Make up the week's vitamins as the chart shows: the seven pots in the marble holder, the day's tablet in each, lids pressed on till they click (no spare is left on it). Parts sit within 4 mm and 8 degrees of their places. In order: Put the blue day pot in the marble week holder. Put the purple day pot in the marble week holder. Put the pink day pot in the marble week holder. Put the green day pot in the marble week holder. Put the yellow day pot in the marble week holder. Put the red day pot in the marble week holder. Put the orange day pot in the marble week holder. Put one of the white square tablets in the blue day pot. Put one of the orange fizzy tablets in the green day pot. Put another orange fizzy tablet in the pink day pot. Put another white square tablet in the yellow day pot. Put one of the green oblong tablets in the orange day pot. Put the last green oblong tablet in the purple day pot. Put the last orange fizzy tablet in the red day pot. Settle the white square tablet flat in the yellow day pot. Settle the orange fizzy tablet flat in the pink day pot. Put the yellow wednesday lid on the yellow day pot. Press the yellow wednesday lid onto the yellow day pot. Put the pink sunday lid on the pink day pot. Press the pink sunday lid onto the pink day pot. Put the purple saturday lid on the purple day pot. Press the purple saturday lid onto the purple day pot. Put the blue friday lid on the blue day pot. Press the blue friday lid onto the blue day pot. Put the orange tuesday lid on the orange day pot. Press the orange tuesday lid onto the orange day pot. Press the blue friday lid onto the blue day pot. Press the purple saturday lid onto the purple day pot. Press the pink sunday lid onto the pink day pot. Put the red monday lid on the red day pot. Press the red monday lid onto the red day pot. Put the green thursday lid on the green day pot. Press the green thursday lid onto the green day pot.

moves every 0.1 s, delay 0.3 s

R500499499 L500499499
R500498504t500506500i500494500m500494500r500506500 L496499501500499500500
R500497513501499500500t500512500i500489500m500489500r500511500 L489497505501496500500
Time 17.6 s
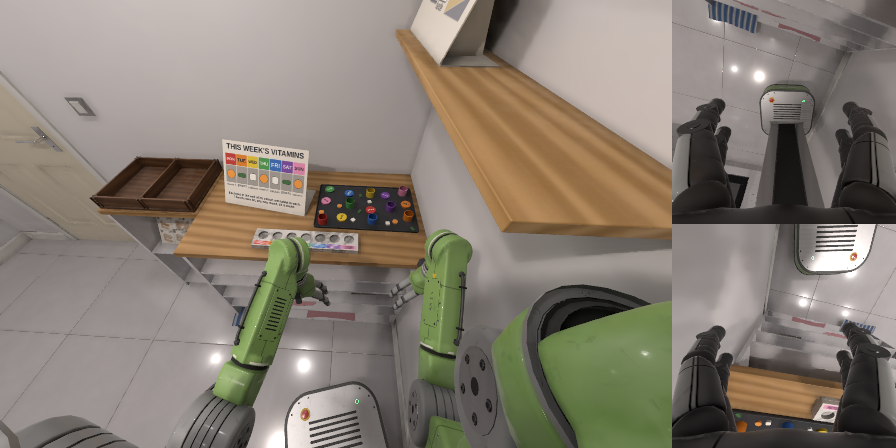C549 R562670318500600500402500481126t518426647i518574647m482574647r482426647e545633248 L474670315500600500598500519126t518574647i518426647m482426647r482574647e452623242

R499495527502497501500t500511500i500489500m500489500r500511500e505493521 L478495509502492501500e499501501
R499493540503495502500t500509499i500490499m500490499r500510499 L467493513503489501500e496499503
R496490543504494502500t500506500i500489500m500489500r500511500 L457492514503486501500
R493489536505494502500t500505500i500489500m500489500r500511500 L451491513503484502500
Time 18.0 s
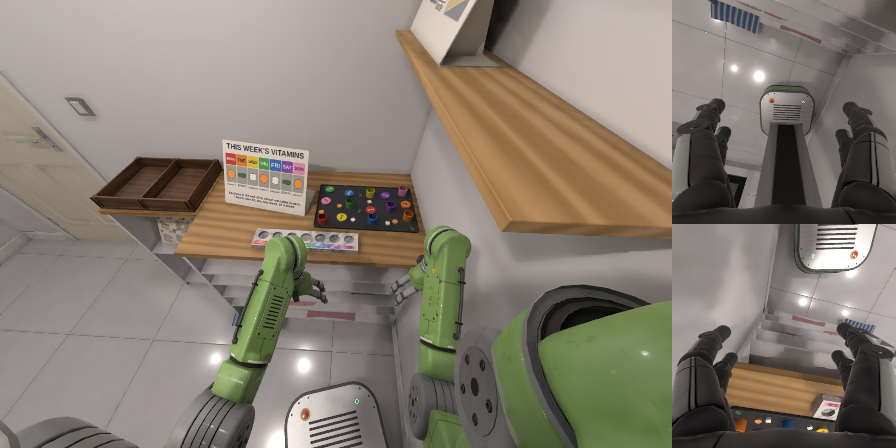C549 R562669323500600500402500480114t518435647i518565647m482565647r482435647e546633251 L471669316500600501597500523126t518574647i518426647m482426647r482574647e452623243

R489488525506494502500t500505500i500488500m500488500r500512500 L447489511503483502500
R487488515505493502500t500507500i500489500m500489500r500511500 L446489508503483503500
R486488509505493502500t500508500i500489500m500489500r500511500 L445489504504483503500
R485487507505494502500t500508500i500488500m500488500r500512500 L445488501504484503500
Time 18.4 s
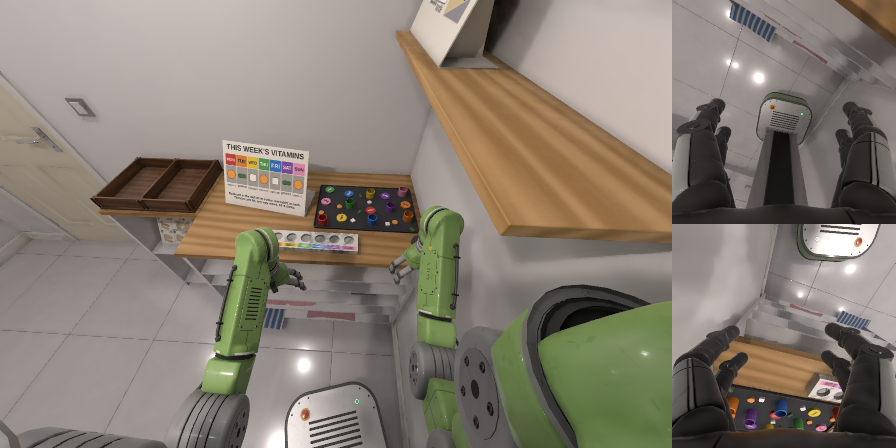C549 R560667339497600505404498472093t518443647i518552647m482552647r482448647e548631263 L453667322498600504590500543126t518574647i518426647m482426647r482574647e450623244

R485488509505494502500t500509500i500495500m500495500r500505500 L444489497503484503500
R485488512505493502500t500509500i500495500m500495500r500505500 L445489495502483504500
R486488516504493502500t500509500i500497500m500497500r500503500 L444489492502483504500
R486488520504494502500t500501500 L444489488502483504500e489502504
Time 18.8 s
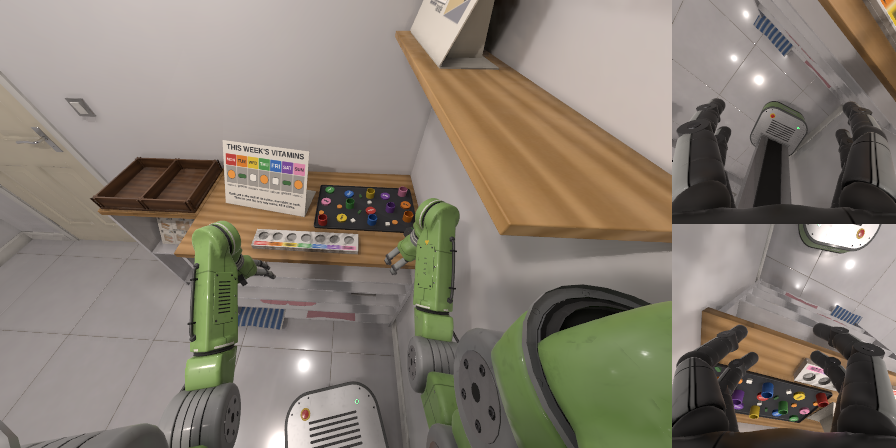C549 R554662344493599511407498463070t518453647i518539647m482539647r482461647e548631267 L430662324494599508578500563126t518574647i518426647m482426647r482574647e447622246

R487488522505494503500t500508499i500484497m500484497r500516497 L445489483502483504500e489503503
R486487523505494503500t500503500i500499500m500499500r500501500e499488514 L446488480502483504500e494503501
R485486523505493502500t500507499i500494499m500494499r500506499 L447487477502484504500e489498502
R485486522505494502500t500500501i500507501m500507501r500493501 L447487473502484504500e488497501
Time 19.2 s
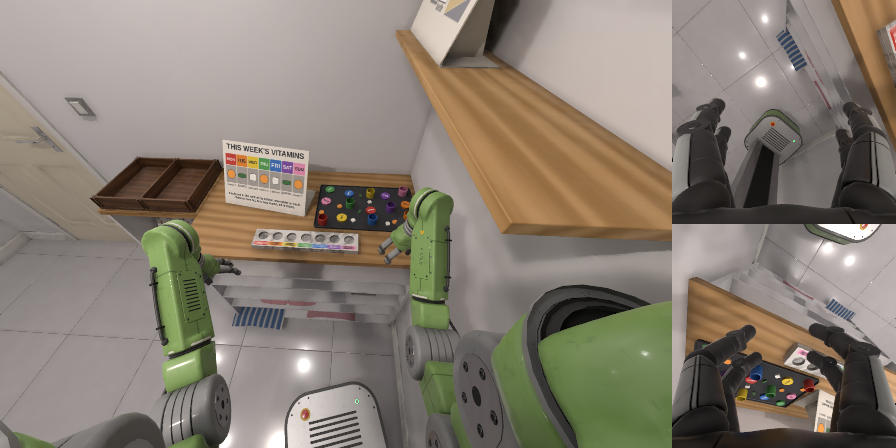C549 R549657350490598515411498455059t518461647i518536647m482536647r482464647e548629272 L409658321488599509562500578126t518574647i518426647m482426647r482574647e443621248

R485488522505494502500 L449490469501483504500e488498500
R484487522505494502500 L450488467501483504500e488496498
R484487521505494502500 L454488465501484504500
R485488519505494502500t500500499 L459488464501485504500
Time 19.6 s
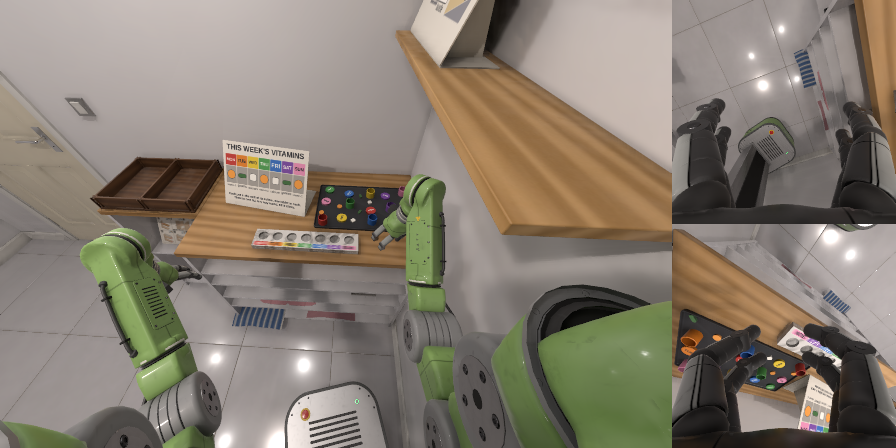C549 R542651362484596521416498446049t518466647i518531646m482531646r482469646e548626279 L383653310481598508539500592126t518574647i518426647m482426647r482574647e438621248

R488489515504495502500 L468491469500488504500
R492492511503497501500 L477493477500491503500
R496495506502498501500 L488496486500495502500
L496498494
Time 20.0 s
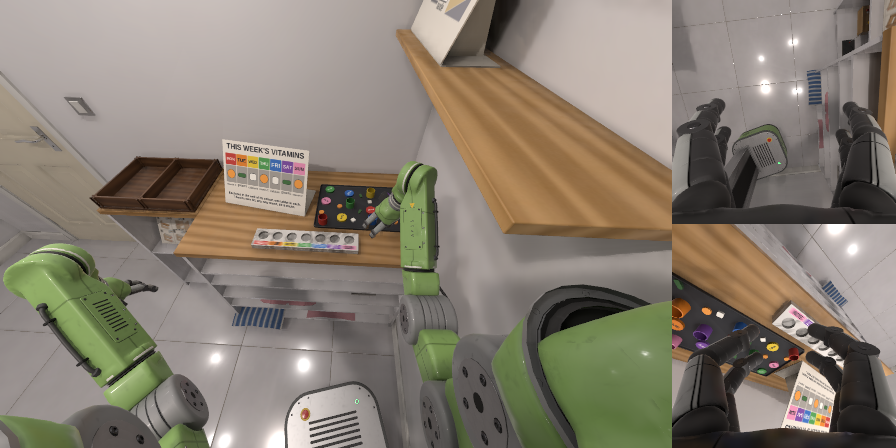C549 R535646371480595525421500438053t518465647i518535647m482535647r482465647e547623286 L365648296475597505517499599126t518574647i518426647m482426647r482574647e433619246

L500499498
hold
hold
hold
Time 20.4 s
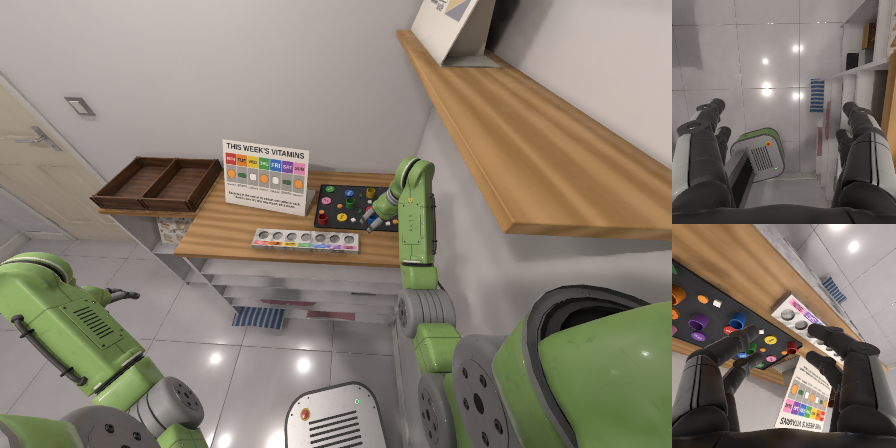C549 R533644373478594526423500436054t518465646i518535647m482535647r482465647e546622289 L360646291473596504511499599126t518574647i518426647m482426647r482574647e431619245

hold
R501499498 L501499499
hold
R501499498
L501499498
hold
R500500499 L501500499
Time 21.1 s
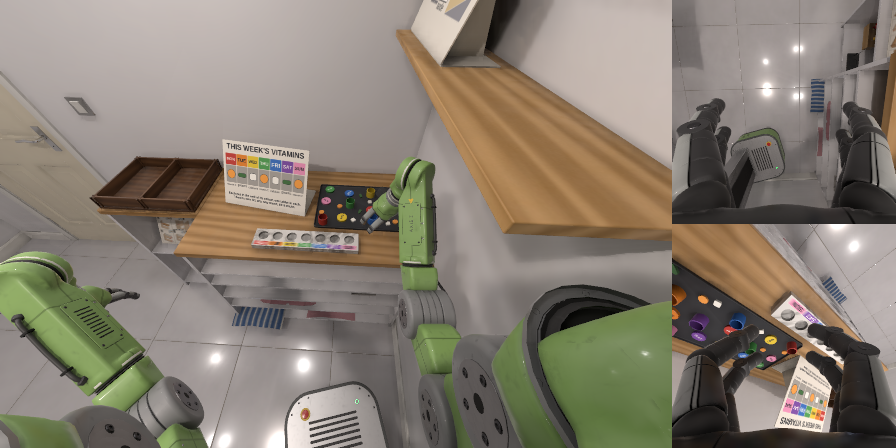C549 R533644373478594527423500436054t518465646i518535647m482535647r482465647e546623289 L360646291472596503511500599126t518574647i518426647m482426647r482574647e431619245

R500504499e500503500 L501504499e499504501
R500511499e500510500 L500511499e499511501
R501519499e500517500 L500519499e499518501
R501523499e500521500 L501523499e500521501
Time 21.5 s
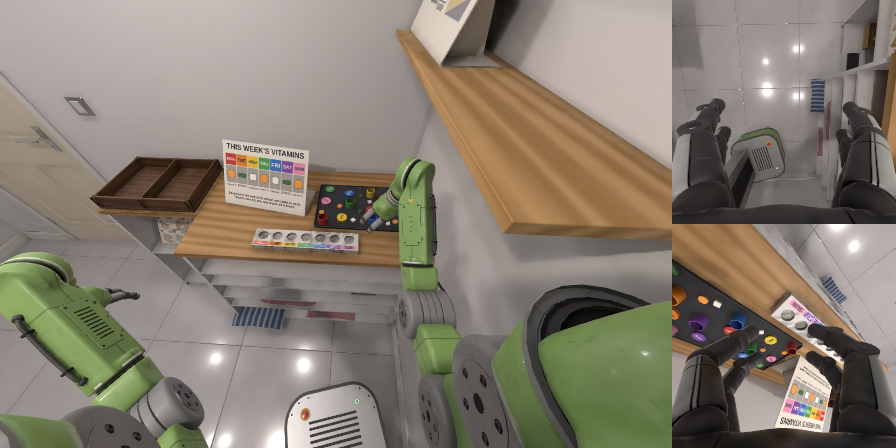C549 R533645373478594527423500436054t518465646i518535647m482535647r482465647e546623289 L360646291472596503511500599126t518574647i518426647m482426647r482574647e431619245

R501523499e500522500 L501523499e500522500
R500521499e500521501 L501520499e499521501
R500521499e500521501 L500520499e499521501
R501520499e500521501 L500520499e499520501
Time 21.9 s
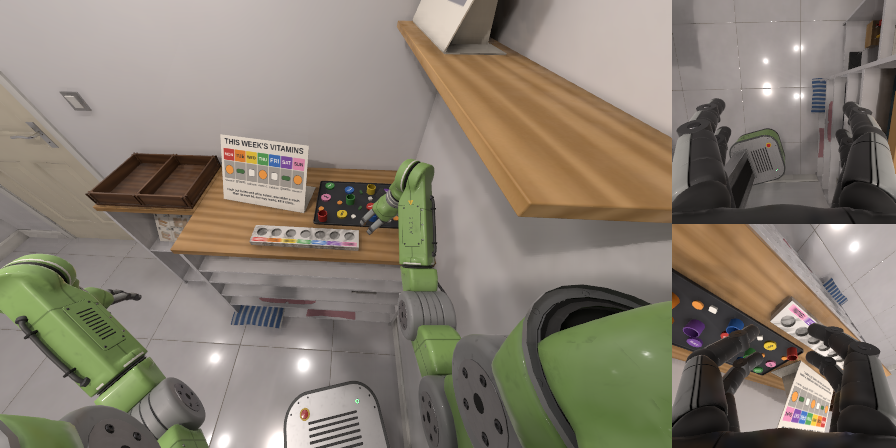C549 R533646373478594526423500436054t518465646i518535647m482535647r482465647e546622288 L360648291473596503511500599126t518574647i518426647m482426647r482574647e432619245

R501520499e500521501 L501520499e499520501
R500519499e500520501 L501520499e499521501
R500520499e500520501 L501519499e499521501
R501519499e500520501 L500518499e499519501
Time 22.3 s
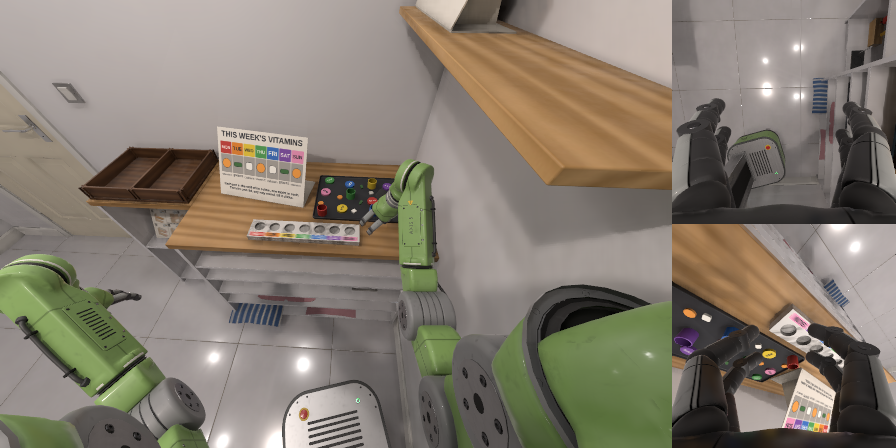C549 R533646373478594527423500436054t518465646i518535647m482535647r482465647e546622288 L360648291472596503511500599126t518574647i518426647m482426647r482574647e432619245

R501515499e500518502 L500515499e498517502
R501507499e500511502 L501508499e498511502
R500501499
hold
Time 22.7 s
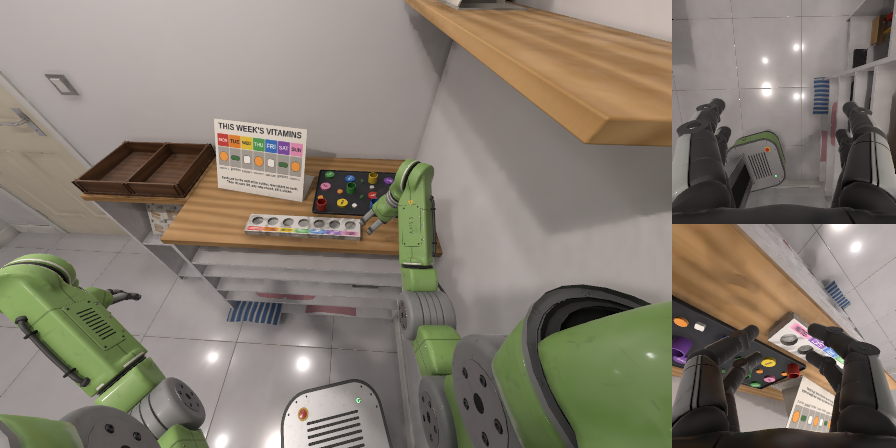C549 R533646373478594527423500436054t518465646i518535647m482535647r482465647e546623288 L360648291472596503511500599126t518574647i518426647m482426647r482574647e432620245

hold
hold
hold
B503500499
B512500497
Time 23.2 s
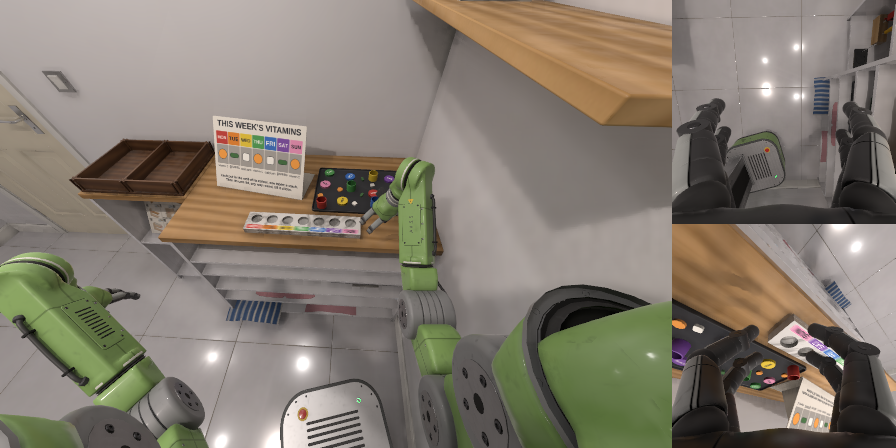C549 R533645373478594527423500436054t518465646i518535647m482535647r482465647e546623289 L360647291472596503511500599126t518574647i518426647m482426647r482574647e431620245

L500500500 B523500494
B533500491
L500502505499499500500 B541500489
L500501504 B548500488
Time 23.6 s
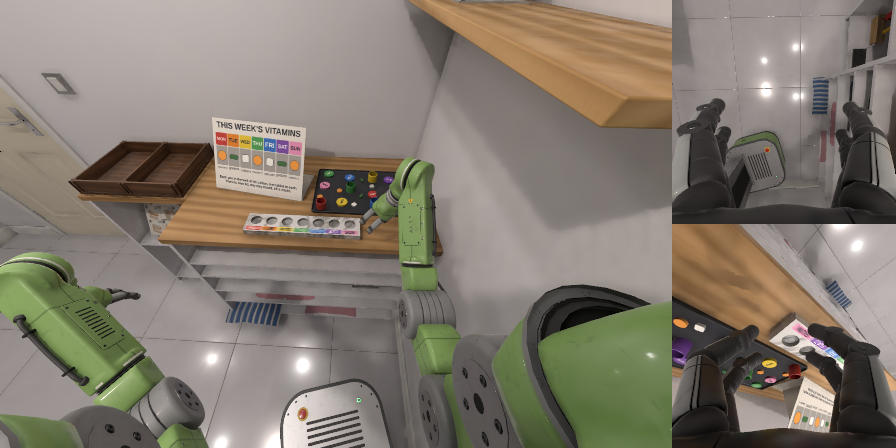C549 R533644374478594527423500436054t518465646i518535647m482535647r482465647e546623290 L360646292472596504511499599126t518574647i518426647m482426647r482574647e431620246

B553500486
B555500485
B555500485
L501499498 B552500487
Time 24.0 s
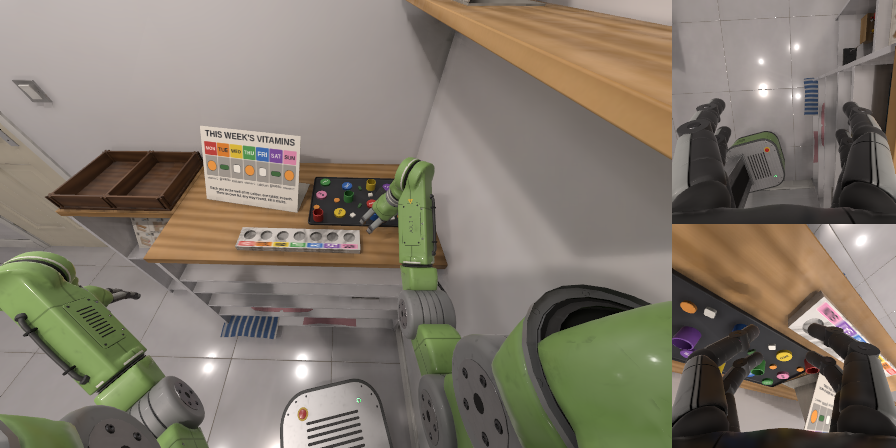C549 R533645373478594527423500436054t518465646i518535647m482535647r482465647e547623286 L360647292472596503510500599126t518574647i518426647m482426647r482574647e432620243

B547500488
B541500489
B532500491
B522500494
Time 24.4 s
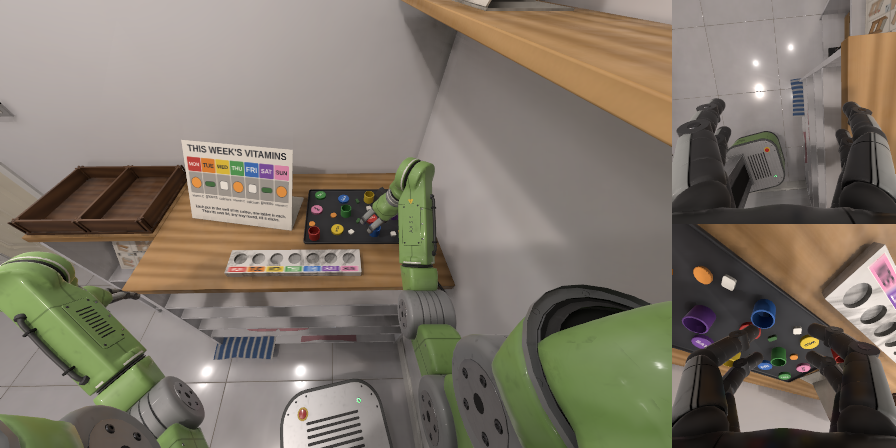C549 R533645373478594526423500436054t518465646i518535647m482535647r482465647e547623285 L360647291472596503510500599126t518574647i518426647m482426647r482574647e432619242

B512500497
hold
hold
hold
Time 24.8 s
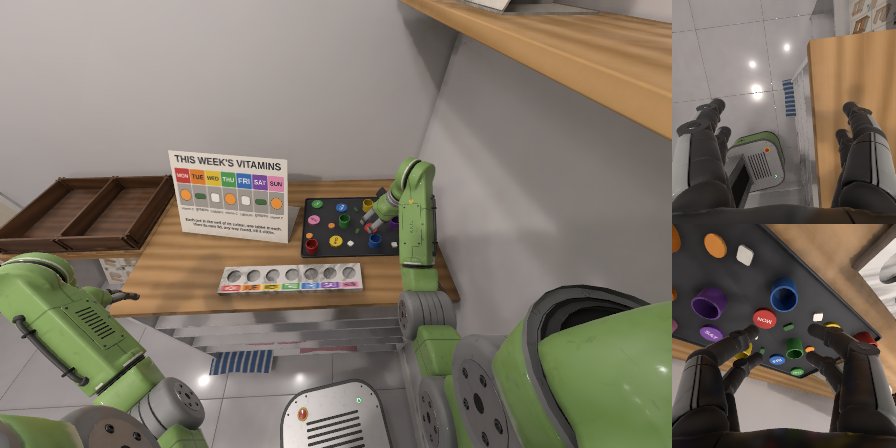C550 R533645372478594526423500436054t518465646i518535647m482535647r482465647e547623286 L360647290472596502510500599126t518574647i518426647m482426647r482574647e432619243

hold
hold
R501510499
R502520496
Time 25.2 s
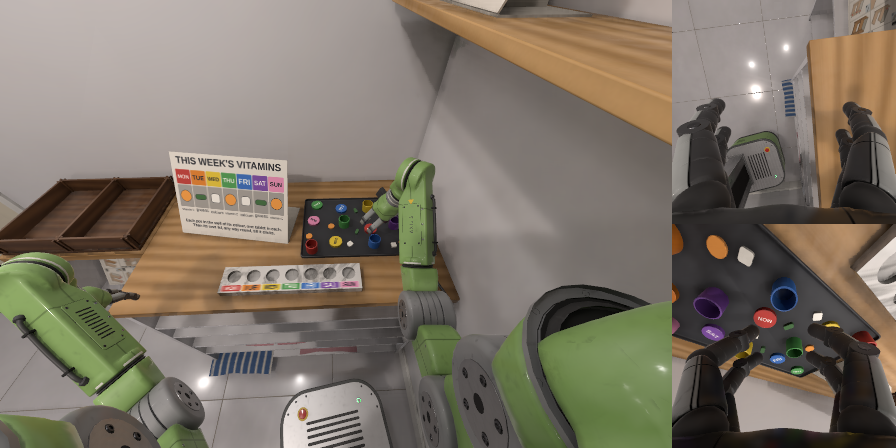C549 R533645373478594527423500436054t518465646i518535647m482535647r482465647e546623289 L360647291472596503510500600126t518574647i518426647m482426647r482574647e431620246

R502529494
R501533494500501500500
R500531497
R499526501
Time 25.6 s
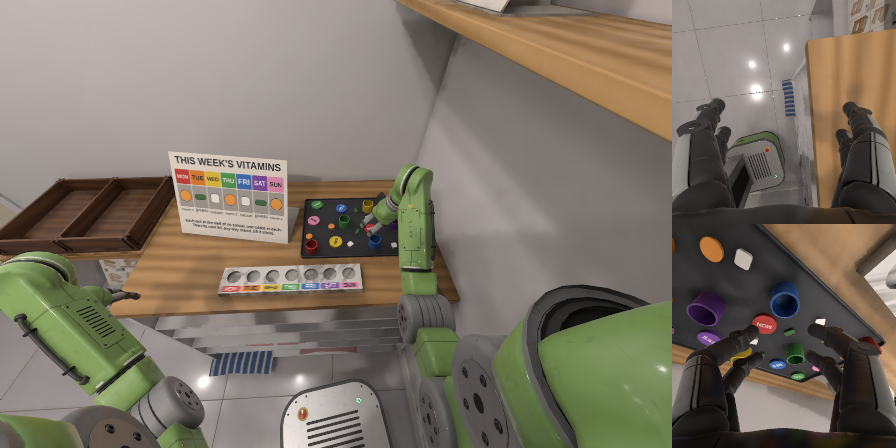C549 R533650372478594526423500436054t518465646i518535647m482535647r482465647e547625287 L360647291472596503510500599126t518574647i518426647m482426647r482574647e431619245

R498516502
R499507501
R500501499
hold
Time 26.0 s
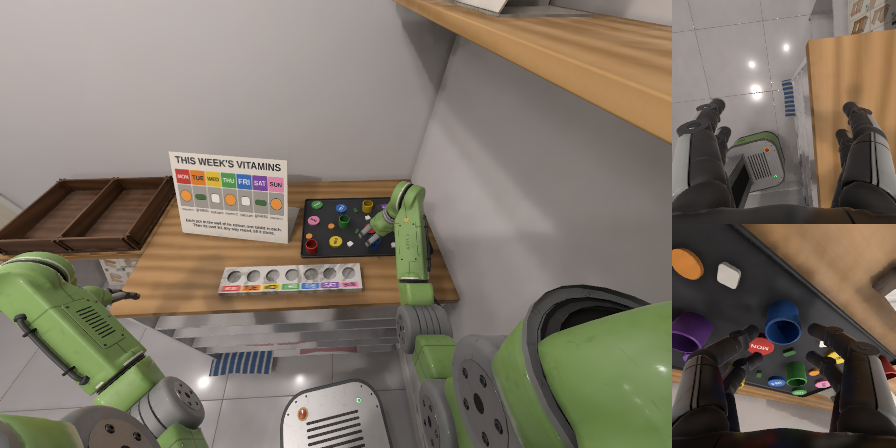C549 R533663372479594526423500437054t518465646i518535647m482535647r482465647e546631284 L360647291472596503510500599126t518574647i518426647m482426647r482574647e431620246

hold
hold
hold
Rt500502500i500497500m500497500r500503500
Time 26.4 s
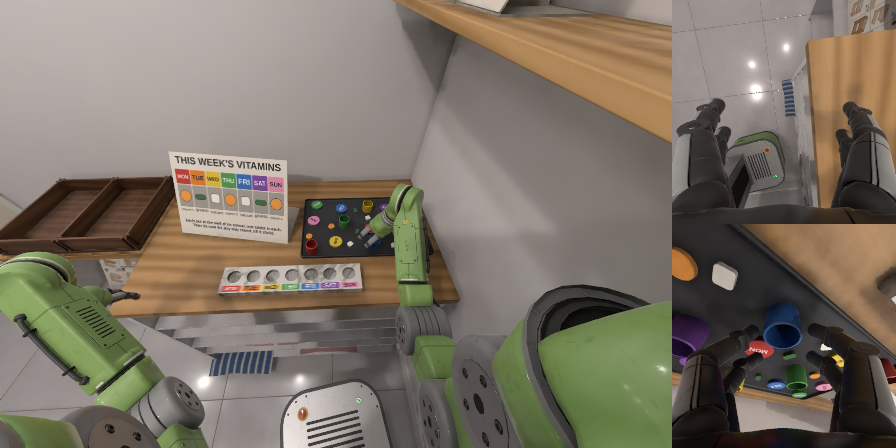C549 R533664372479594526423500437054t518465646i518535647m482535647r482465647e546632283 L360647291472596503510500599126t518574647i518426647m482426647r482574647e431620246

Rt500508500i500492500m500492500r500508500
Rt500502500i500498500m500498500r500502500
Rt500504500i500493499m500493499r500507499
Ri500498500m500498500r500502500
Rt500504500i500495500m500495500r500505500
Rt500504500i500496500m500496500r500504500
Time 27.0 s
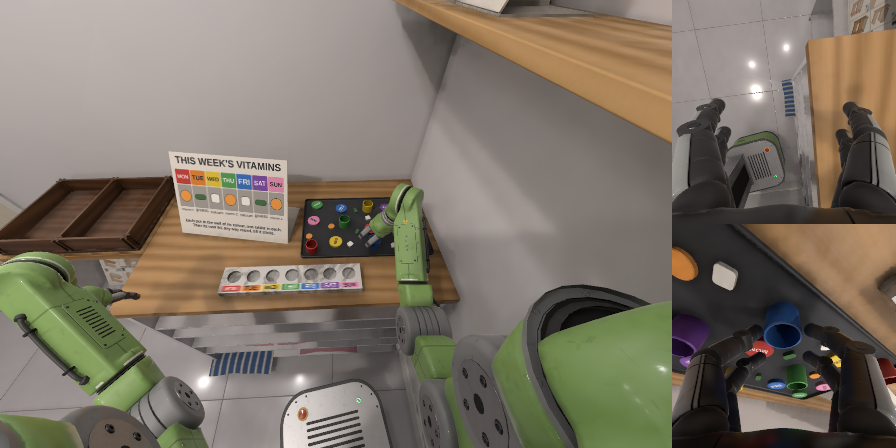C549 R533664372479594526423500437045t518469646i518530647m482530647r482470647e546632283 L360647291472596503510500599126t518574647i518426647m482426647r482574647e431620246

Rt500500501i500499500m500499500r500501500
Rt500504499i500494499m500495499r500505499
Rt500508498i500488497m500490497r500510497
Rt500511497i500485496m500487496r500513496
R501496499
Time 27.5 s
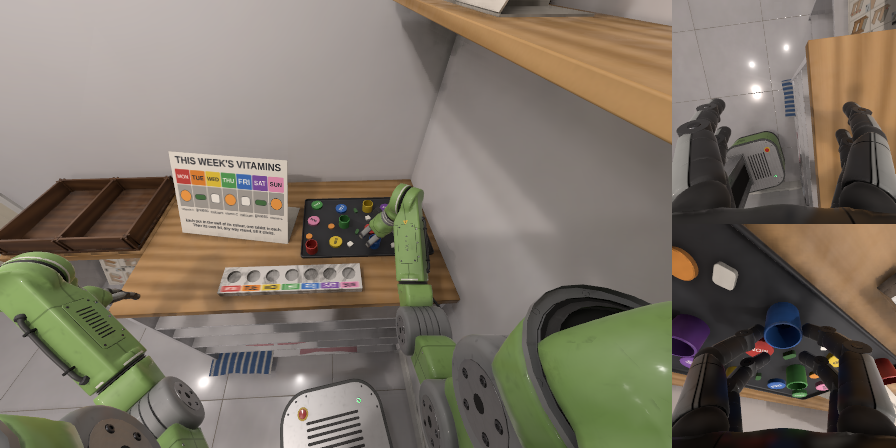C549 R533664372479594526423500437039t518472647i518527647m482525646r482475646e546632283 L360647291472596503510500599126t518574647i518426647m482426647r482574647e431620246

R501491499t500513497i500483495m500492498r500508498
R500486499t500512497
R500481499t500511497i500485496m500499500r500501500
R500475500500499500500t500509498i500488497m500504502r500496502
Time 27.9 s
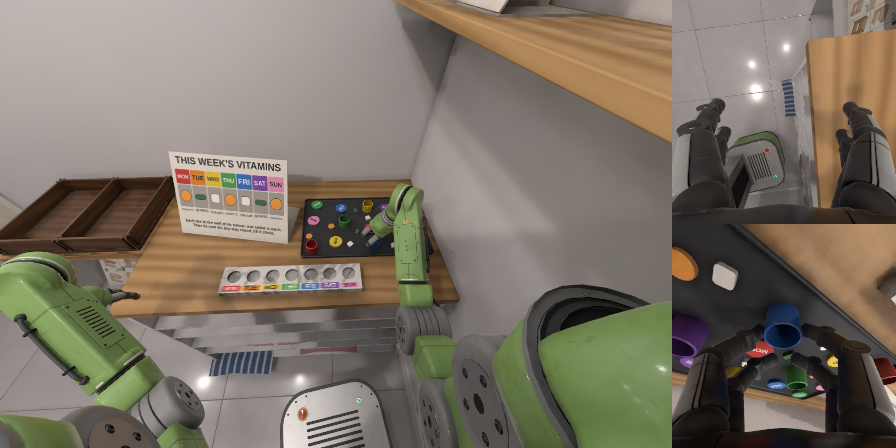C549 R533663372479594526423500437037t518473647i518526646m482514643r482486643e546631283 L360647291472596503510500599126t518574647i518426647m482426647r482574647e431620246

R498472498500498500500t500507499i500491498m500507503r500493503
R491473493500495500500t500505499i500492499m500508503r500492503
R481477487499492500500t500504499i500494499m500507502r500493502
R470486480499490500500i500495499m500505501r500495501
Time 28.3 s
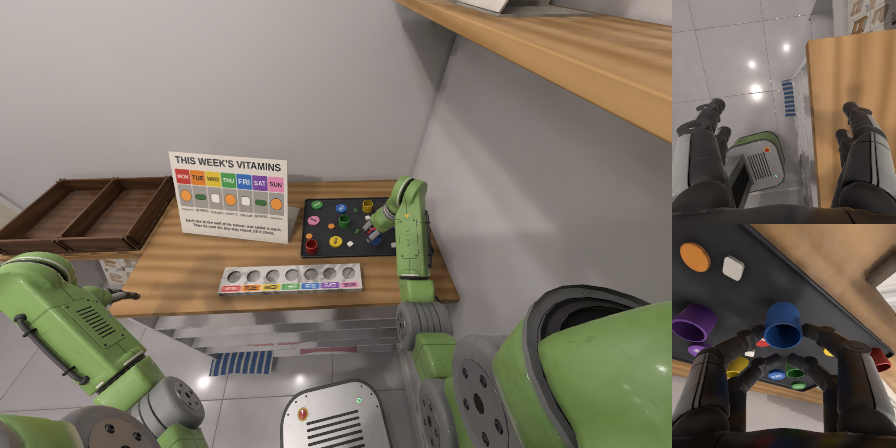C549 R533656372478594527423500436037t518473647i518526646m482511643r482489643e546629285 L360647291472596503510500599126t518574647i518426647m482426647r482574647e431620246

R462494475500489500500t500503499m500504501r500496501
R457499473500489500500t500505499i500493499m500501500r500500499
R456500472500489500500t500507498i500490498m500496499r500504499
R455500471499489501500t500509498i500488497m500493498r500506498
